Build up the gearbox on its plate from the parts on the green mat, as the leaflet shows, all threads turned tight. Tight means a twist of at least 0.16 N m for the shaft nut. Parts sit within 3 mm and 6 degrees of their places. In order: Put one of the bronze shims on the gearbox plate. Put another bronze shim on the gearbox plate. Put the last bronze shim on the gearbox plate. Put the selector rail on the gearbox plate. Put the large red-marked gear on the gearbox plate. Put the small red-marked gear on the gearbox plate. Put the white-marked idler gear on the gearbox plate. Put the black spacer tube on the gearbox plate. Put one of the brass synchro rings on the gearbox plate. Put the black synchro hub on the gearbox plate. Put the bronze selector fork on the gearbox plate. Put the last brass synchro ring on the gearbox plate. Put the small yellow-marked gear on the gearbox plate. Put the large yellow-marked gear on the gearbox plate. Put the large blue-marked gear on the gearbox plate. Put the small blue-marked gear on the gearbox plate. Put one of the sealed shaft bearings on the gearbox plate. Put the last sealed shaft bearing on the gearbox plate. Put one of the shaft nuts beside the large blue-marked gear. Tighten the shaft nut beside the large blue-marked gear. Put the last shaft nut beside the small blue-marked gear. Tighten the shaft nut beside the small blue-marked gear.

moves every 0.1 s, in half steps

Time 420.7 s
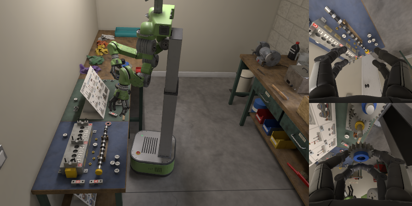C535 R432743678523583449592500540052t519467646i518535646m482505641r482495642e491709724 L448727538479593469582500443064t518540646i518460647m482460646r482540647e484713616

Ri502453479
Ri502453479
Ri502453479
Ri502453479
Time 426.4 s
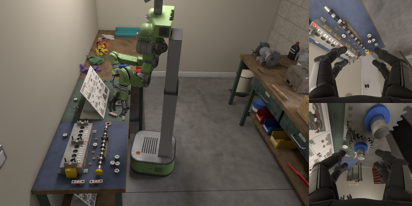C535 R432765677523583449592499540071t519457646i518543647m482543647r482458647e492725724 L448727538479593469582500443064t518540646i518460647m482460646r482540647e484713616

R501500501
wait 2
R498486513506502503500 L480502510503490497500t500497500i500503500m500503500r500497500
R494470527514504506500 L454508520509478495500t500495500i500505500m500505500r500495500
R488456540522504510500 L428516530515466492500i500505500m500505500r500495500
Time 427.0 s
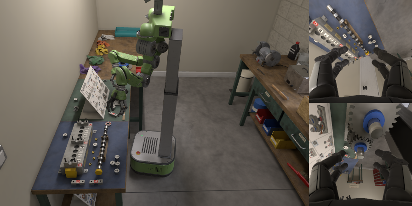C535 R431762679520586453592499538071t519457646i518543647m482543647r482458647e492723724 L443728540483594471587500450060t518538646i518462647m482462646r482538647e483712615

R483448550529504511500 L410522535519456494500t500496500i500505500m500505500r500495500
R479448560532506511500e496474498 L403528539522450494500t500494500i500510499m500510499r500490499e450476475
R474456570532508511500e493492498 L403534539523448495500t500498500i500502500m500502500r500498500e449468476
R465474580529508511500 L403538539520448498500t500493499i500511498m500510498r500489498
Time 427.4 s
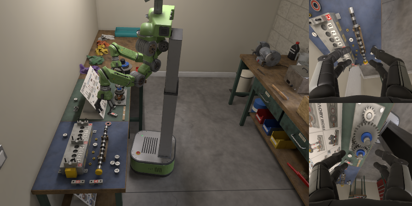C535 R426752692510595472594500533071t519457646i518543647m482543647r482458647e491718724 L423735548498598482599499484046t518532646i518470646m482469646r482531646e472707610

R460492587526508508500 L406540539517450501500t500502500i500497500m500497500r500503500
R460512590522504507500 L405536538515456502500
R462526592518500505500 L402530535514464504500t500504501i500494501m500495501r500506501
R463538590515494505500 L401524533511472506500
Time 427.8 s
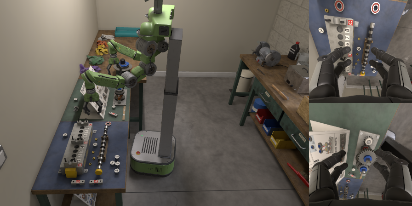C535 R417754711505599487595499530071t519457646i518543647m482543647r482458647e488716725 L402743557503600494599498517049t518533646i518468646m482468646r482532646e458707604

R467546589511486503500 L399520532508478506500
R472548588508478503500 L399516532507484505500
R474548588507472505500 L399516535504490504500
R479548587507468505500 L406528539503494506500
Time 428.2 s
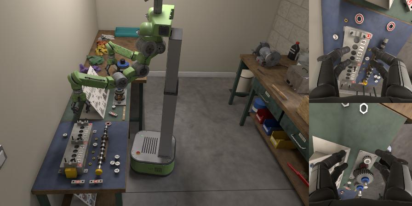C535 R411764730504600493590499544071t519457646i518543647m482543647r482458647e483719727 L380748564502600499595498530051t518534647i518467647m482467646r482533647e443707601

R483544583507466505500 L417542546501496504500
R486540577505466506500 L441562551
R488538570505466506500 L468578554
R490534566504466504500 L495590554
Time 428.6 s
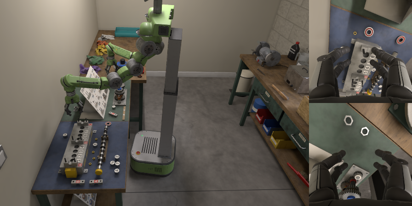C535 R407773746502600498576500565071t519457646i518543647m482543647r482458647e480720730 L366761575502600499595498532051t518534647i518467647m482467646r482533647e435710605

R491532562504466504500 L513594550
R495526551504472504500 L526596547
R497518535503480503500 L532588541
R501508518501490501500 L530570533
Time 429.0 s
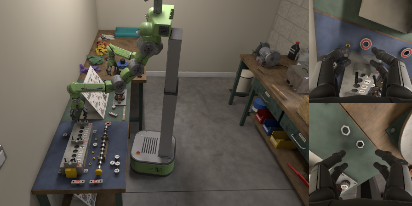C535 R405779757501600500561500579071t519457646i518543647m482543647r482458647e478721733 L370781585501600499595499532051t518534647i518467647m482467646r482533647e442719611

R501500507501496501500 L524548524
L514524512
hold
Re500462500 Le501486499
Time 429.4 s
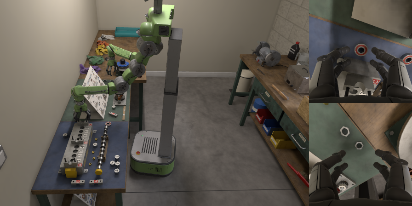C535 R405779758500600500560500580071t519457646i518543647m482543647r482458647e478721733 L373788588500600499595500532051t518534647i518467647m482467646r482533647e446722613

Re500454500 L503498500e497494500
hold
hold
hold
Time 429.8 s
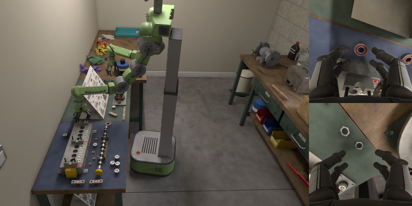C535 R405779758500600500560500580071t519457646i518543647m482543647r482458647e478715733 L373788588500600499595500532051t518534647i518467647m482467646r482533647e446722613

hold
L503516500501502501500
L504532499501504501500
L506540497
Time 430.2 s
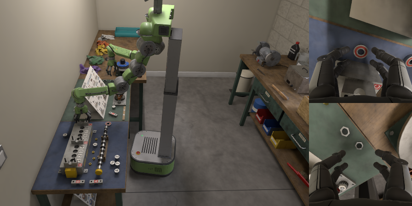C535 R405779758500600500560500580071t519457646i518543647m482543647r482458647e478715733 L373793588500600500595500530051t518534647i518467647m482467646r482533647e446722613

L504540499501502501500
L506536500
L503526500
L501512501
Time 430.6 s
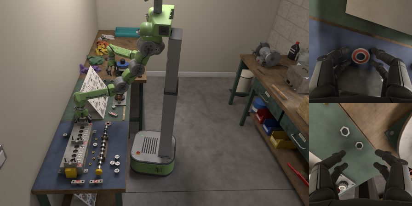C535 R405779758500600500560500580071t519457646i518543647m482543647r482458647e478715733 L373800587500600501596500529051t518534647i518467647m482467646r482533647e445722612

L501502501
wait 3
L503498500
hold
L503498500
hold
L503498500
hold
Lt500497500i500503500m500502500r500497500
Lt500491500i500508500m500508500r500492500
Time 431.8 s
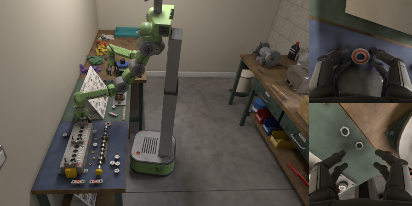C535 R405779758500600500560500580071t519457646i518543647m482543647r482458647e478715733 L374800587500600501596500529050t518533647i518467647m482467646r482533647e446722612

Lt500487500i500512500m500512500r500488500
Lt500487500i500512500m500512500r500488500
Lt500487500i500512500m500512500r500488500
Lt500496499i500504499m500504499r500496499
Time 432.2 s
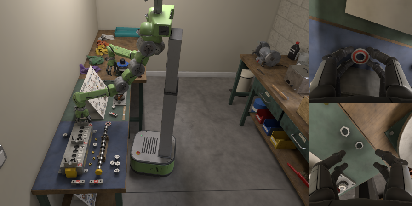C535 R405779758500600500560500580071t519457646i518543647m482543647r482458647e478715733 L374800587500600501596500529029t518522648i518477648m482476647r482523647e446722612

Lt500490496i500515495m500514495r500487495
Lt500484492i500525489m500525489r500478490
Lt500481491i500527488m500527488r500475489
hold
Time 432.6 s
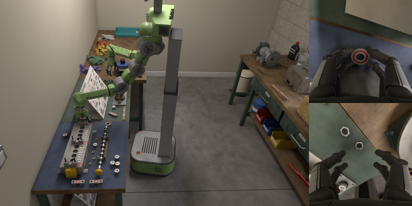C535 R405779758500600500560499580071t519457646i518543647m482543647r482458647e478715733 L374800587500600501596500529026t519520647i518478646m482478646r482521646e446722612

hold
hold
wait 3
L503494500
L503490500
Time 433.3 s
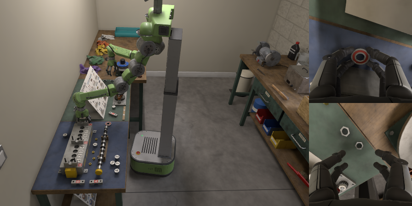C535 R405779758500600500560500580071t519457646i518543647m482543647r482458647e478715733 L374800587500600501596500529026t519520646i518478646m482478646r482521646e446722612

L501486501
L501482501
hold
L503492500
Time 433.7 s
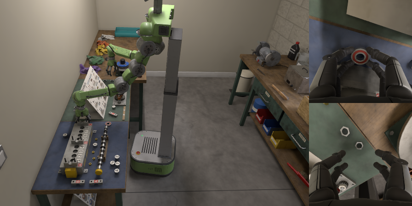C535 R405779758500600500560500580071t519457646i518543647m482543647r482458647e478715733 L374797587499600501596500529026t519520646i518478646m482478646r482521646e446723612

hold
hold
L500490500
L497476500500498500500
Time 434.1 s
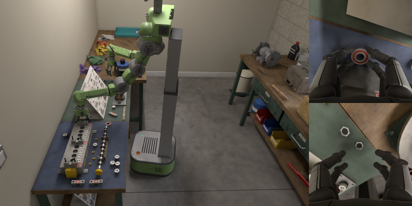C535 R405779758500600500560499580071t519457646i518543647m482543647r482458647e478715733 L374796587500600501596500529026t519520646i518478646m482478646r482521646e446722612

L492458500500494500500
L486444499500490500500
L480428499501482501500
L476418497503472500500
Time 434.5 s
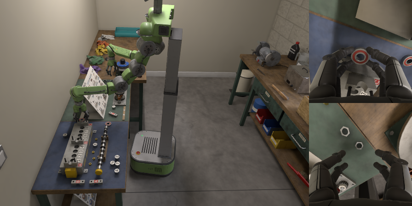C535 R405779758500600500560499580071t519457646i518543647m482543647r482458647e478715733 L370785587499600501593500537026t519520646i518478646m482478646r482521646e444720612

L480418496504466502500
L490422495507466505500
L514418495508474503500
L537410496504484502500
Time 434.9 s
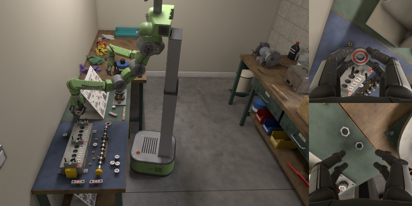C535 R405779758500600500560499580071t519457646i518543647m482543647r482458647e478715733 L368768586496600505582500557026t519520646i518478646m482478646r482521646e443717610

L555414504499504499500
L563422510496524496500
L560434518493534493500
L557444527492536494500
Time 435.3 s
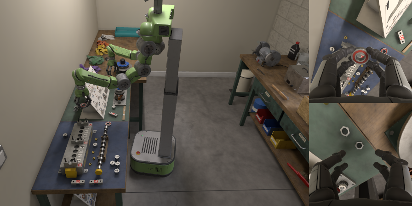C535 R405779758500600500560499580071t519457646i518543647m482543647r482458647e478715733 L380751587498600503588501548026t519520646i518478646m482478646r482521646e450715612

L553454541492536494500t499483493i501526489m501525489r501476490
L551462553490538492500
L546474574490536495500
L541482593492532497500
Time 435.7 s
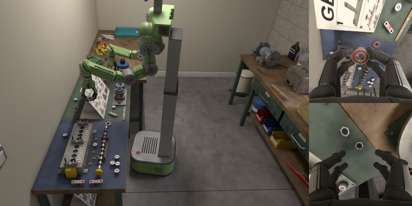C535 R405779758500600500560499580071t519457646i518543647m482543647r482458647e478715733 L391743599500600496597501523026t519520646i518478646m482478646r482521646e460709620

L535492604494526497500
L529502606497522497500i501526489m501525490r501476490
L527508608499518496500i501526489m501525490r501476490
L526510606500516497500i501526489m501525490r501476490
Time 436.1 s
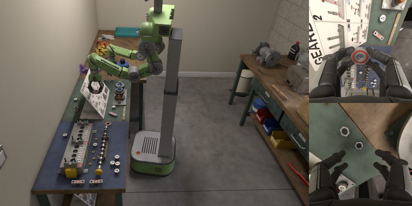C535 R405779758500600500560500580071t519457646i518543647m482543647r482458647e478715733 L397742621500600492600500507026t519520646i518478646m482478646r482521646e469708627

L529514606501516499500i501526489m501525489r501476490
L533514605501516499500i501526489m501525489r501476490
L537512604503514500500i501526489m501525490r501476490
L542512603504514499500i501526489m501525490r501476490
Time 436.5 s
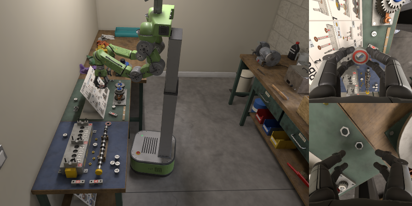C535 R405779758500600500560499580071t519457646i518543647m482543647r482458647e478715733 L404745644499600493600500497026t519520646i518478646m482478646r482521646e474710631

L545514600504514499500i501526489m501525490r501476490
L546514599504514499500i501526489m501525490r501476490
L550514597504514499500i501526489m501525490r501476490
L552514596504516499500i501526489m501525490r501476490
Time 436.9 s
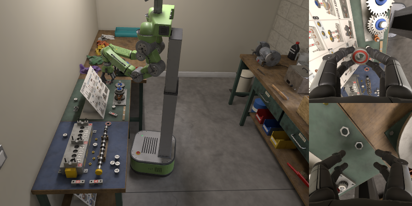C535 R405779758500600500560500580071t519457646i518543647m482543647r482458647e478715733 L413748665499600495599500487026t519520646i518478646m482478646r482521646e477712634

L553514595504516499500i501526489m501525490r501476490
L555516593506514497500i501526489m501525490r501476490
L555520590506514497500i501526489m501525490r501476490
L551522586504514499500i501526489m501525490r501476490
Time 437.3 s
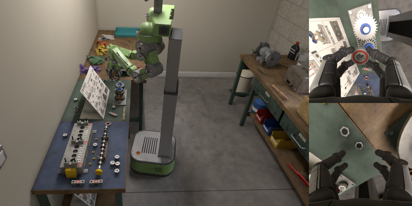C535 R405779758500600500560500580071t519457646i518543647m482543647r482458647e478715733 L425751685500600497597500477026t519520646i518478646m482478646r482521646e478716638

L539526570504510499500i501526489m501525490r501476490
L526526549504508499500i502526489m502525490r502476490
L513516523i502526489m502525490r502476490
L505504506i502526489m502525490r502476490
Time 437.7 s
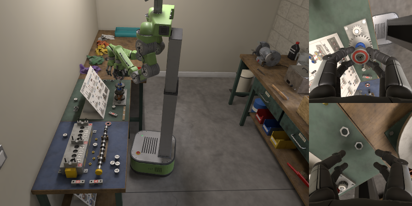C535 R405779758500600500560500580071t519457646i518543647m482543647r482458647e478715733 L431756697500600499596500471026t519520646i518478646m482478646r482521646e477720642

Li502526489m502525490r502476490
Li502526489m502525490r502476490
Li502526489m502525490r502476490
Li502526489m502525490r502476490
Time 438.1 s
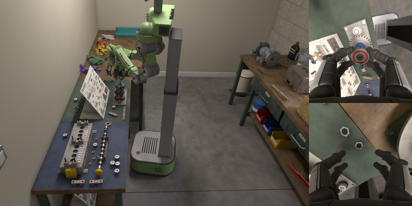C535 R405779758500600500560500580071t519457646i518543647m482543647r482458647e478715733 L431757697500600500596499471026t519520646i518478646m482478646r482521646e477721642

Li502526489m502525490r502476490
L500500497i502526489m502525490r502476490
Li502526489m502525490r502476490
L500498497i502526489m502525490r502476490
Li502526489m502525490r502476490
Li502526489m502525490r502476490
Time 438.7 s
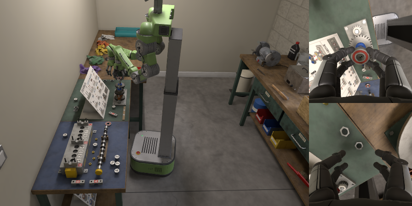C535 R405779758500600500560500580071t519457646i518543647m482543647r482458647e478715733 L430757696500600500596499471026t519520646i518478646m482478646r482521646e477721641

L503506497501500501500i502526489m502525490r502476490
L504518499504500502500i502526489m502525490r502476490
L504524499i502526489m502525490r502476490e505516493
L501522499503500500500i502526489m502525490r502476490e505508493
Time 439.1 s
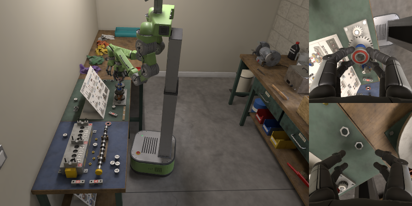C535 R405779758500600500560500580071t519457646i518543647m482543647r482458647e478715733 L431760697500600501596501471026t519520646i518478646m482478646r482521646e478724640

L501518499i502526489m502525490r502476490
L503516497i502526489m502525490r502476490
L503516497i502526489m502525490r502476490
L501520499i502526489m502525490r502476490
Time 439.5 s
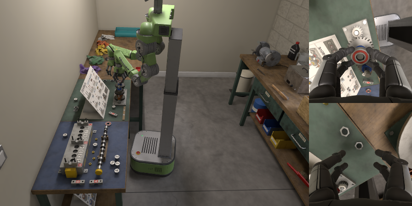C535 R405779758500600500560500580071t519457646i518543647m482543647r482458647e478715733 L431765696500600502596501471026t519520646i518478646m482478646r482521646e479725639

L501520499i502526489m502525490r502476490
L501520499i502526489m502525490r502476490
L501514499i502526489m502525490r502476490
Li502526489m502525490r502476490
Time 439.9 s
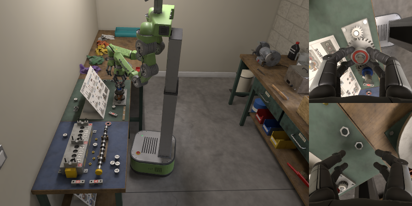C535 R405779758500600500560500580071t519457646i518543647m482543647r482458647e478715733 L431768697500600502596501471026t519520646i518478646m482478646r482521646e479727639

Li502526489m502525490r502476490
Li502526489m502525490r502476490
Lt499483494i502526489m502525490r502476490
L501502499t499491497i501514495m501513496r501487496
Lt500500499i500501500m500501500r500499500
Lt500501500i500499500m500499500r500501500
Lt500501500i500499500m500499500r500501500
Lt500501500i500498500m500498500r500501500
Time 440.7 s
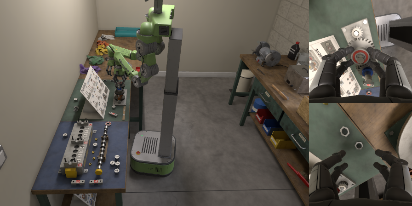C535 R405779758500600500560500580071t519457646i518543647m482543647r482458647e478715733 L431768697500600502596501471030t519523647i518476647m482476646r482524646e479727639

L503500497t500502500i500498500m500498500r500502500
Lt500508500i500493500m500493500r500507500
Li500492500
Lt500505500i500495500m500496500r500505500
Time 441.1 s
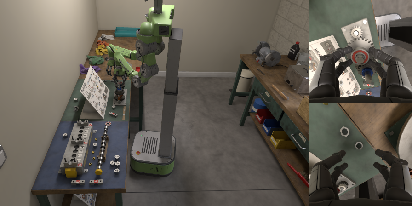C535 R405779758500600500560500580071t519457646i518543647m482543647r482458647e478715733 L431769696500600502596501471043t519529647i518471647m482471646r482529647e479727639

Li500499500
L501494499
L501488499
L501482499
